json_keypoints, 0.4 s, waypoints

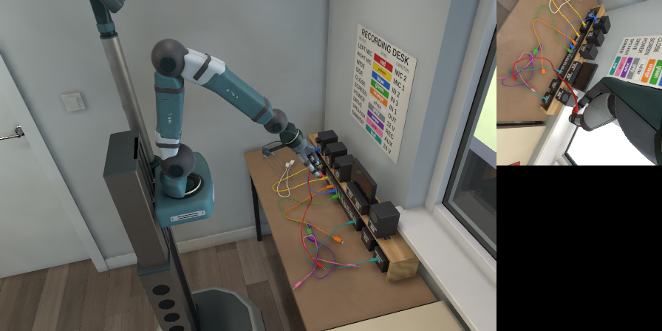R 501 -99 442, 33 -65 -68, 58 71 -40, 0, tips 16 37 124, 16 59 125, 6 45 63. Base. Camera 150 -1004 1219, 11 79 -60, 98 -20 -9
{"arm": {"points": [461.8, -20.7, 524.1, 495.6, -106.1, 446.3, 507.3, -91.9, 438.4], "thumb": [15.8, 37.1, 123.7], "index": [16.4, 58.6, 125.0], "middle": [6.3, 45.2, 62.5]}, "base": [0.0, 0.0, 0.000]}

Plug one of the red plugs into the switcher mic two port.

{"arm": {"points": [470.7, -12.4, 673.5, 499.2, -96.5, 592.1, 505.5, -80.7, 580.6], "thumb": [18.8, 52.2, 118.5], "index": [18.9, 41.9, 118.0], "middle": [6.3, 45.2, 62.4]}}
